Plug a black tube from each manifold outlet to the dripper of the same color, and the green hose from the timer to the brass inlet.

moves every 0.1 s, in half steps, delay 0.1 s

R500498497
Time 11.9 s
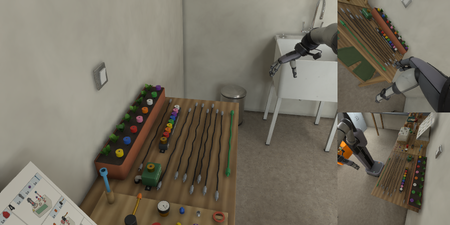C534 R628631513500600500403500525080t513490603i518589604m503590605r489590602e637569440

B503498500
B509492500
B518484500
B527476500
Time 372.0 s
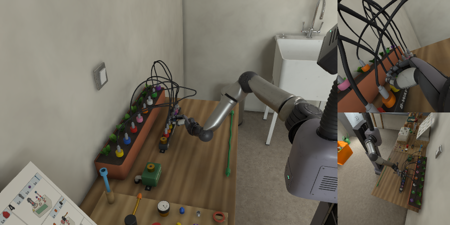C534 R497683507402514517517496599006t515530604i520548606m505550606r491536547e582624487

R496470516487506443500t498493500i500508500m501507500r500499505
R493460511481508422500t498494500i500509501m501510502r500499505
R491460505479508419500i500505500m501513503
R493472500483504440500m501512502
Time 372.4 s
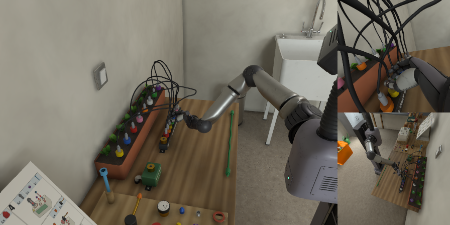C534 R497680510412545518519498598019t513521605i519554605m505552604r492534554e585612487

R493480497489500467500m500509502
Rt500501500
Ri501502501
R500496500502500499500t500501500i501502501
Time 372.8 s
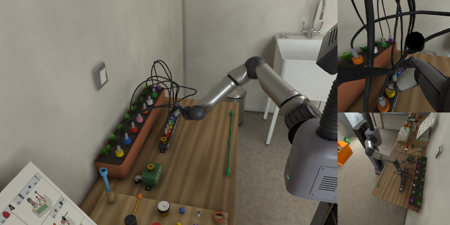C534 R497678509423562515520500598023t512521605i519556605m505559605r492534555e585607485

hold
Rm501502501
hold
R498496497500498500500t500506500i500495500m500495500
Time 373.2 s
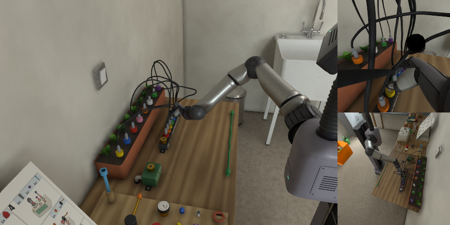C534 R497678509424563516520500598023t513522605i520556606m505559606r492534555e585607485

R496496489500494500500i500494500m500494500
R495496484500492500500t500506500i500494500m500494500
Rt500506500i500494500m500494500
Rt500506500i500494500m500493499
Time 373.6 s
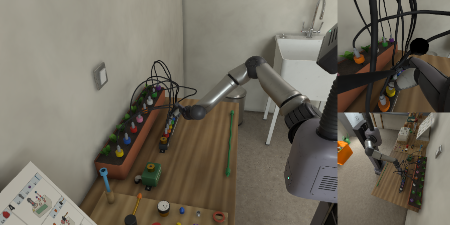C534 R496677508423563513517500599011t513528605i520550606m505553606r492534555e585607485

Rt500506499i500494499m500493499
Rt500506499i500493499m500494499
Rt500505500i500494499m500495500
Rt500505500i500495499m500499500
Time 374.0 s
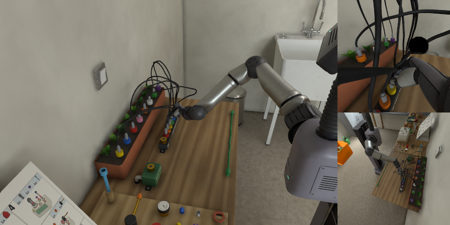C534 R496678507423563513516500599000t512533605i520543605m505546606r492534555e585607485

R501500497t500507499i500496499
Ri499498499m500495498
Rt501511496i498496498m499492497r500500498
hold
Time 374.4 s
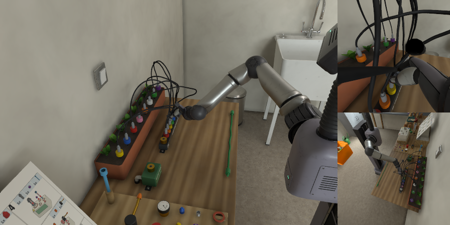C534 R496677507423563513516500599000t512534606i521541605m506547607r492534555e585607485

Rt501512496m499492497r500500497
R499504498t502514495i498496498m499492496
R496510498t502516494i498495498m499491496r500500498
R493514497t502517494i498494498r500500498
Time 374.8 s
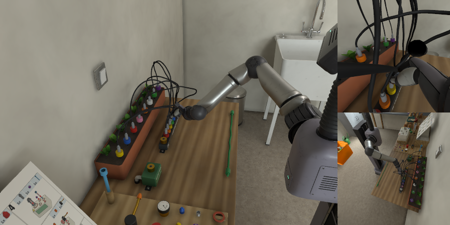C534 R496677507423563513516500599000t512533605i520540605m505546606r492534552e585607485

R493520497t502519493m500490495r500500498
R495522496r500500498
Rr500500498
R497518499r500501498
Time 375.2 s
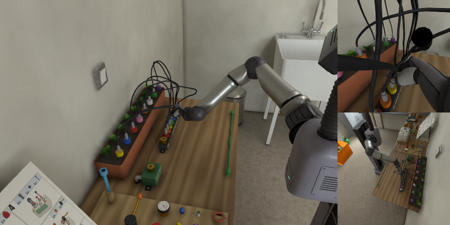C534 R496678507423562513517500599000t513534605i520539604m506546606r492534550e584607484

hold
hold
R496522500r500501499
R495526499
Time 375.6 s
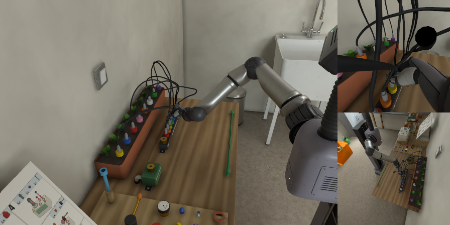C534 R496678507423562513516500599000t513535605i520539604m507546606r492535548e583608484

R495528499
R496530500r500501499
R497530502
R498528501
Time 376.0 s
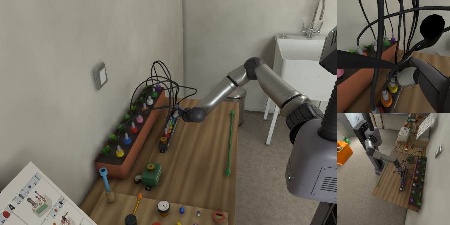C534 R495679507422561513516499599000t513535605i520539604m507547606r492536547e582608484

R498522501
R500514500
hold
R501514502
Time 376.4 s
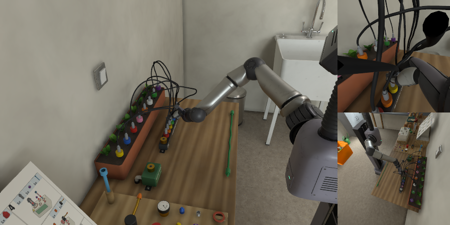C534 R495679507423562513516499599000t513535605i520539605m507547606r492536546e583608484

hold
hold
R498514501
hold
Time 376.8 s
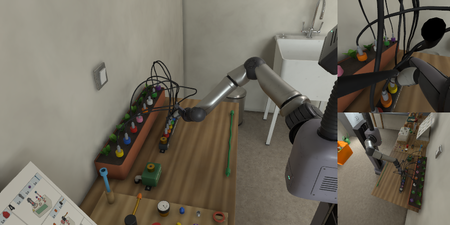C534 R495679507423562513516500599000t513535605i520539605m507547606r492536546e583608484

R497518499
R497522499
R497526499
R497530499
R497532499
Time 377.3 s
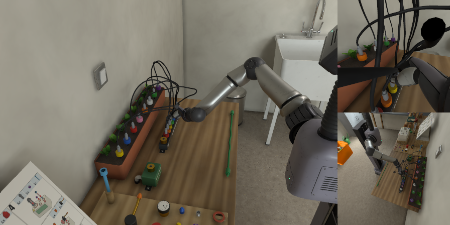C534 R495679507422562513516499599000t513535605i520539605m507547606r492536546e583608484

R497532499
hold
R497532502
R498530504
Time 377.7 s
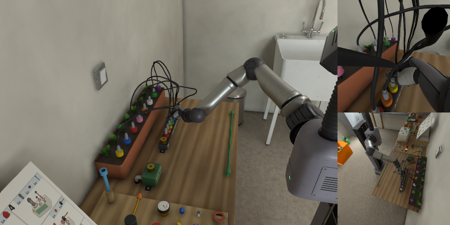C534 R495679506422561514516499599000t514535605i520539605m507547606r492536546e582608484

R499530503
R503530501
hold
R502526499
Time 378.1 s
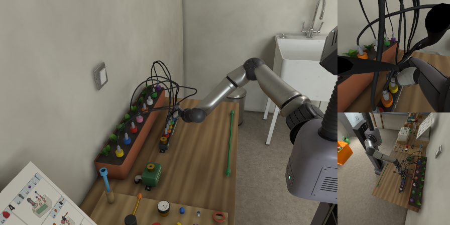C534 R495679507422561514516499599000t514535605i520539605m507547606r492536546e582608484

R500518500
R498508501
hold
hold
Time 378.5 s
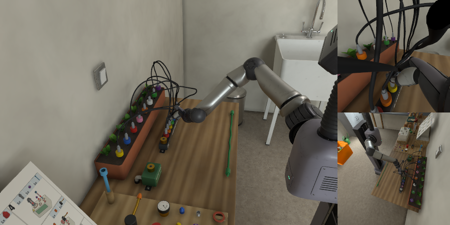C534 R495680507423562513516500599000t513535605i520539605m507547606r492536546e583608484

hold
hold
R501502509t501516494
R501494518t500508497i500501500m498495497r500499503
R503492517t500494499i500512501m499505499r500499505
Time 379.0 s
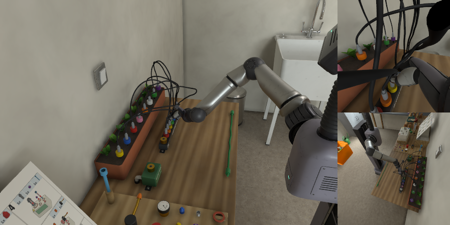C534 R496679507423562513516500599000t513535605i520539605m507547606r492536547e584608484

R504492511t499485499i500518501m500512499r500498507
R512488504t500484499i500516500m500514500r500498506
R522484498t499486500i500510500m500513501r500499504
R546484496t500495500i500505500m500512501
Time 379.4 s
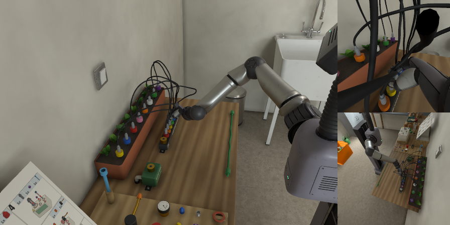C534 R496678509423563512516500599021t513521604i520556605m505553604r492534554e586607485

R570488488502500499500i500504500m500510501
R598494469498502489500m500502500e587498525
R611498452494504483500t500501500i500501500m500497500
R587500455494504483500
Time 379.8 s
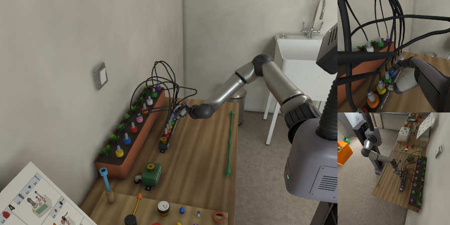C534 R509677507425565513517500599031t513518604i520560605m505563605r492534555e599606489

Ri500499500
hold
hold
R501500497
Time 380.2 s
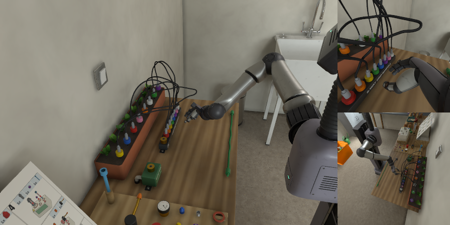C534 R517677502429570512518501598029t513519604i520560605m505560605r492534555e603606489

hold
R508496474498510504500
R520496437495530508500
R526496403490548511500
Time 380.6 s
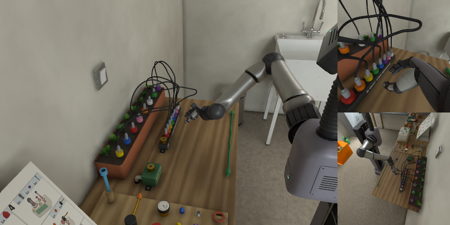C534 R518677500429569514521502598028t513519604i520560605m505560605r492534555e601605489

R523494383488558514500
R517494380485562514500
R514494380482564513500
R513494382478564511500
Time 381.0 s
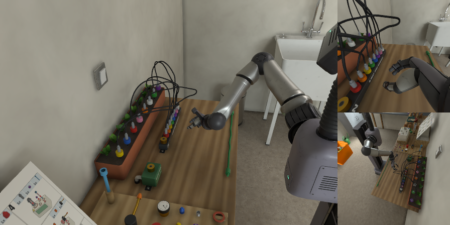C534 R521676483431565532551511585028t513519604i520560605m505560605r492534555e584603483

R515496386476564507500
R521498392472564503500
R528500399468564498500
R534504409465562496500
